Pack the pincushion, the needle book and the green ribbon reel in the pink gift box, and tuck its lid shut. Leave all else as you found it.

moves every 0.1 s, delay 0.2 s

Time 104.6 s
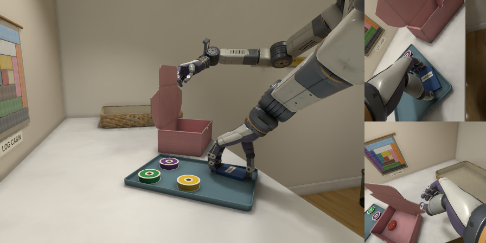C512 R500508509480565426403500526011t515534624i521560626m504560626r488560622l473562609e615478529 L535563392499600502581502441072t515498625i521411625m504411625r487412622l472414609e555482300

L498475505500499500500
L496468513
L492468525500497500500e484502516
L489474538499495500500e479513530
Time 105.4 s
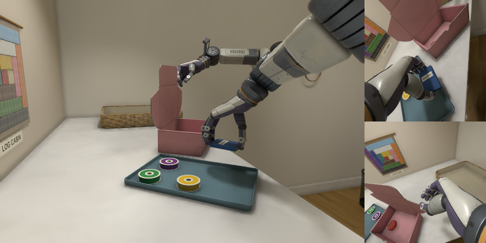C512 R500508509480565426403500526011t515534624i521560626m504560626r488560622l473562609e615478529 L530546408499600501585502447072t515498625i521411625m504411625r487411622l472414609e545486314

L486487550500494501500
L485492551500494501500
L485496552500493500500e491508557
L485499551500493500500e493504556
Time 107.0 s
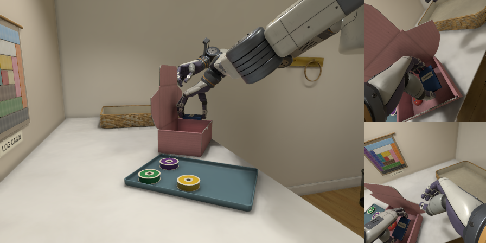C512 R500508508480565426403500526011t515534624i521560626m504560626r488560622l473562609e615478529 L511541473498600500596502473072t515498625i521411625m504411625r487411622l472414609e541491382

L500521500
L500533500
L500538500
L500536500
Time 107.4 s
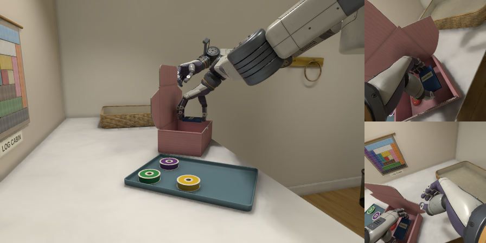C512 R500508509480565426403500526011t515534624i521560626m504560626r488560622l473562609e615478529 L511546473498600500596502473072t515498625i521411625m504411625r487411622l472414609e543494383

L500529500e508505504
L500521500e505503504
L500515500t501493501i499503501m500502500r501501500e504502503
L501508500t500498500i500501500m500501500r501500500
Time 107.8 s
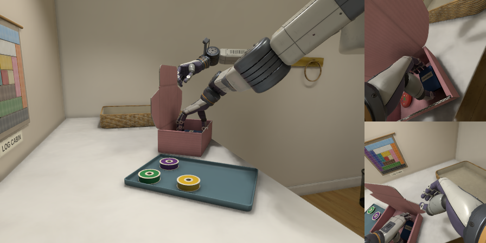C512 R500508509480565426403500526011t515534624i521560626m504560626r488560622l473562609e615478529 L511561473498600500596502473072t515498625i521411625m504411625r487411622l472414609e547496385

Lt500501500i500499500m500499500r500499500l500499500
Lt500503500i500497500m500497500r499497500
Lt500505500i500495500m500495500r499495500l500495499
Lt500504500i500495500m500494500r500494500l500494499
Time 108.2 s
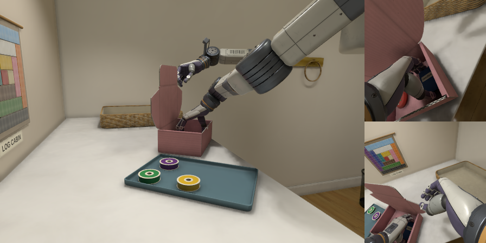C512 R500508509480565426403500526011t515534624i521560626m504560626r488560622l473562609e615478529 L511563473498600500596502473075t515500624i521410625m504410625r488411622l472413609e547497385

Lt500501500i500496500m500496500r500495500l500492497
Li500498500
Ll500495498
hold
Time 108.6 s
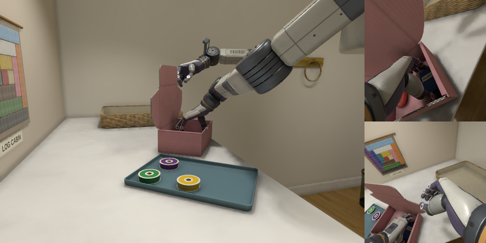C512 R500508509480564426403500526011t515534624i521560626m504560626r488560622l473562609e615478529 L511563473498600500596502473084t515503625i521403626m504404625r487404622l473407608e547497385

hold
L500490500
L500477500
L499462500
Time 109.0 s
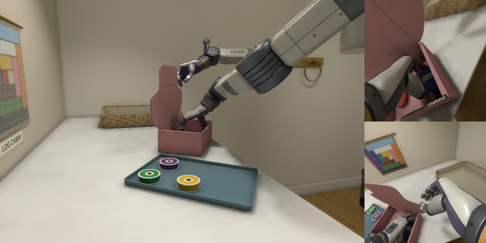C512 R500508509480564426403500526011t515534624i521560626m504560626r488560622l473562609e615478529 L511562473498600500596502473084t515503625i521403626m504404625r487403622l472403606e547497385

L499453499e485487493
L499453495e484486491
L499463488t500496500i500504500m500505500r500504500l500504502e486490486
L497479473e488497472
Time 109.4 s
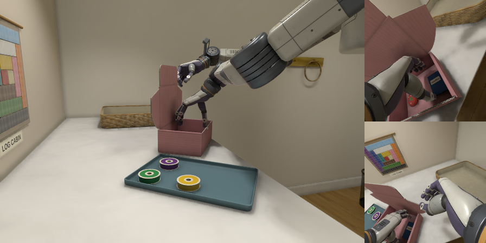C512 R500508509480564426403500526011t515534624i521560626m504560626r488560622l473562609e615478529 L511545472498600501596502473084t515503625i521403626m504404625r487403622l472403606e542492382

L495492458500501500500t500496500i500504500m500505500r500504500l500504502e489502457
L494499447500502500500t500496500i500504500m500505500r500504500l500504502e491504447
L494501444500502499500t500496500i500504500r500504500e494502443
L495501444500502499500t500499500i500500499m501500500e497499443
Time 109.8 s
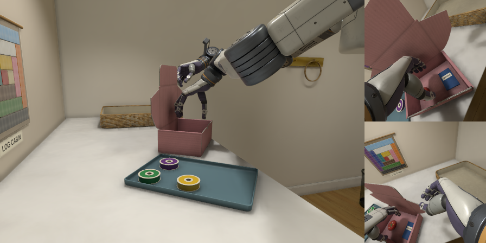C512 R500508509480564426403500526011t515534624i521560626m504560626r488560622l473562609e615478529 L509539457498600501596503472073t515498625i521409626m504410625r487408622l472408608e537492366

L494501444t500495500i500502500m500501500e499495443
L493503445500502500500t500498500
L489505445t500497500i500504501m500502500
L485509447499502499500t500501500i500501500m500500499
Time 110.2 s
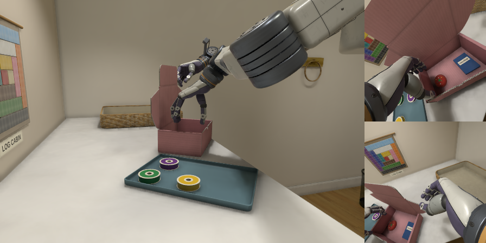C512 R500508509480564426403500526011t515534624i521560626m504560626r488560622l473562609e615478529 L506540432498600501595502469066t515493625i521412625m504412625r487411622l473411609e537491342

L480511449499502500500m500499500e507485454
L476514451500502500500m500499500e507484458
L474517452e508485463
L473518454500501500500e509487469
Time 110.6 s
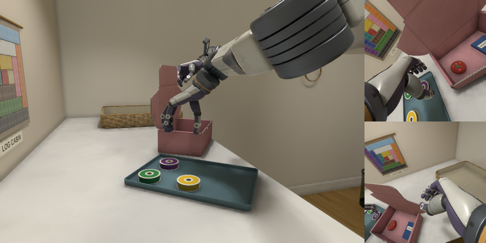C512 R500508509480564426403500526011t515534624i521560626m504560626r488560622l473562609e615478529 L499544414498600501594502466067t515494625i521413625m504412625r487411622l473411609e539486323

L473517454500502500500e509486472
L473516454500502500500e508486476
L474516456
L479513464500501500500
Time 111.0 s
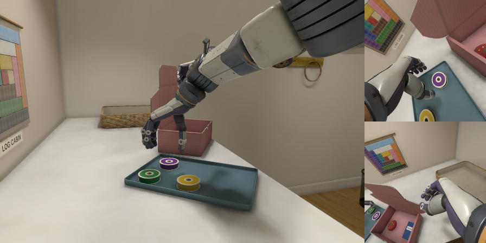C512 R500508509480565426403500526011t515534624i521560626m504560626r488560622l473562609e615478529 L488551395499600501593502464067t515494625i521413625m504412625r487411622l473411609e543480311

L485509475
L492505487
hold
L500500500
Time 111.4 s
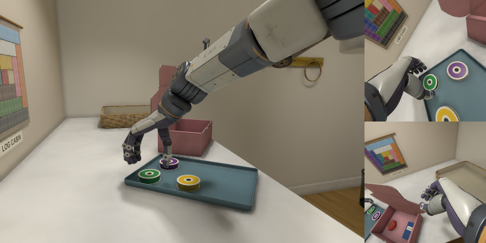C512 R500508508480565426403500526011t515534624i521560626m504560626r488560622l473562609e615478529 L481555383499600501593502463067t515494625i521413625m504412625r487411622l473411609e545477307

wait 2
L500507500
L501514500
L504515499
L507509498
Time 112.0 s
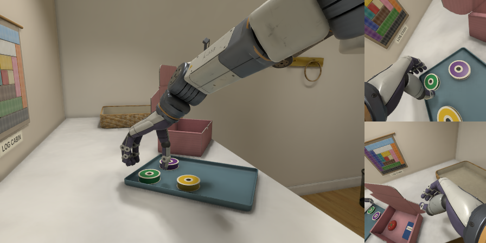C512 R500508508480565426403500526011t515534624i521560626m504560626r488560622l473562609e615478529 L481558383499600501593502463067t515494625i521413625m504412625r487411622l473411609e545479308

L510504496
L512501495
L509500496
hold
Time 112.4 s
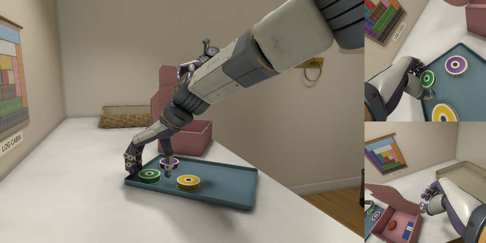C512 R500508509480564426403500526011t515534624i521560626m504560626r488560622l473562609e615478529 L484560382499600501593502463067t515494625i521413625m504412625r487411622l473411609e547479306

hold
hold
L495501502
L492503504
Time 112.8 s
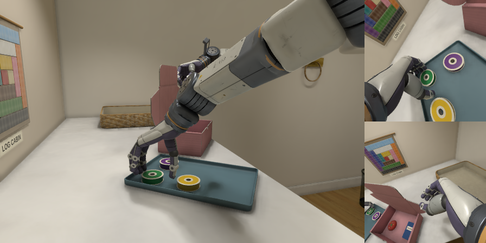C512 R500508509480564426403500526011t515534624i521560626m504560626r488560622l473562609e615478529 L485560381499600501593502463067t515494625i521412625m504412625r487411622l473411609e547479305

L492506504
L496509502
L499507500
hold
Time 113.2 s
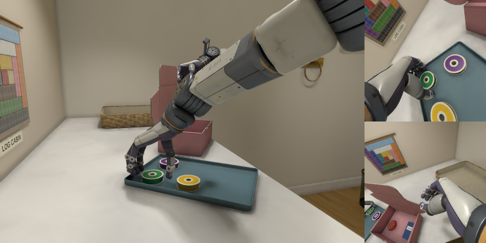C512 R500508509480565426403500526011t515534624i521560626m504560626r488560622l473562609e615478529 L483562383499600501593502463067t515494625i521412625m504412625r487411622l473411609e546481308

hold
Lt500495500i500506500m500506500r500506500l500503500
Lt500489500i500512500m500512500r500512500l500510500
Lt500489500i500512500m500512500r500512500
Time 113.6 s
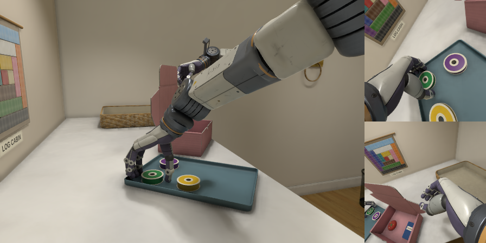C512 R500508508480565426403500526011t515534624i521560626m504560626r488560622l473562609e615478529 L483563383499600501593502463065t515493625i521414625m504413625r487413622l473413610e546481308

Lt500490500i500506500m500510500r500510500l500505498
Lt500499500i500500499m500499500r500505500l500503499
Lt500494499i500502499m500500499
Lt500493499
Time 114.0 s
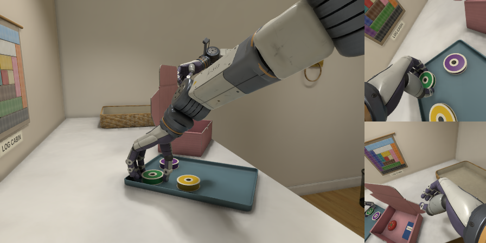C512 R500508509480565426403500526011t515534624i521560626m504560626r488560622l473562609e615478529 L483563383499600501593502463050t516488625i521422625m504422626r487426622l473422609e546481308

Lt500492499i500505500m500503499r500501500l500503500
Lm500504499r500502500
Lm500504500
hold
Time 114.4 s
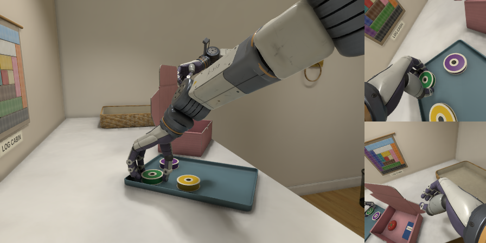C512 R500508509480565426403500526011t515534624i521560626m504560626r488560622l473562609e615478529 L483563383499600501593502463050t516486624i521422625m504421625r487428622l473426609e546481308

hold
L500489500
L501477502e496487493
L506467510
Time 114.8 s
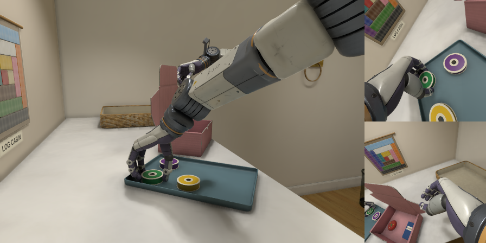C512 R500508509480565426403500526011t515534624i521560626m504560626r488560622l473562609e615478529 L483562383499600501593502463049t516486624i521422625m504421626r487429622l473426609e546481308

L514466520
L522470533
L526477542
L530481548
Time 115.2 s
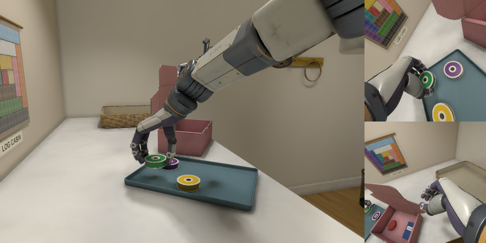C512 R500508508480565426403500526011t515534624i521560626m504560626r488560622l473562609e615478529 L487550388498600501593502464049t516486624i521422625m504421626r487429622l473426609e544477307

L528483548e489513529
L525486550e487514535
L521489553e487516542
L517495556e488518549
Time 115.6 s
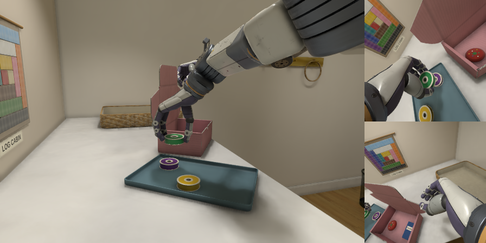C512 R500508509480565426403500526011t515534624i521560626m504560626r488560622l473562609e615478529 L498542407498600501593502464049t516486624i521422625m504421626r487429622l473426609e540483319

L511498558e490515554
L508501558e493513556
L507501558e495510557
L507502558
